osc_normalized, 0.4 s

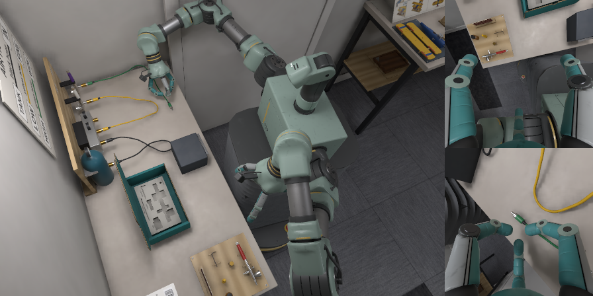R 420 -376 53, -13 53 -84, 21 -81 -55, 23, tips 0 -20 133, 17 10 133, -17 9 133. L 247 227 332, 17 1 -99, 44 -90 7, 142, tips 0 82 147, 71 -41 147, -71 -41 147. Base. Camera 474 484 1166, -17 -44 -88, -96 26 6

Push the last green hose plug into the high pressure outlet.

[-0.005, 0.015, -0.014, 0.000, 0.000, 0.000, 0.67, 0.000, 0.000, 0.000, 0.000, 0.000, 0.000, 0.000, 0.000, 0.000, 0.000, 0.000, 0.000, 0.000, 0.000, 0.000, -1.00, 0.000, 0.000, 0.000, 0.000, 0.000, 0.000, 0.000, 0.000, 0.000, 0.000, 0.000, 0.000]
